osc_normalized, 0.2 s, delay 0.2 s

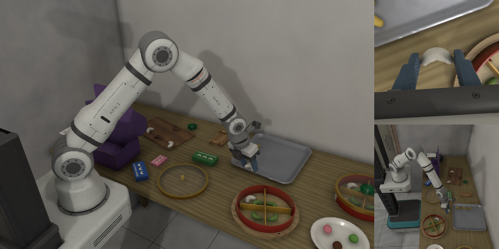R 517 -396 76, 26 -22 -94, -36 -92 11, 46. Base. Camera -420 -696 835, 74 45 -51, 50 -87 -4

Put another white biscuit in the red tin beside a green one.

[-0.145, -0.267, -0.025, 0.136, 0.122, -0.043, 0.18, 0.000, 0.000, 0.000]
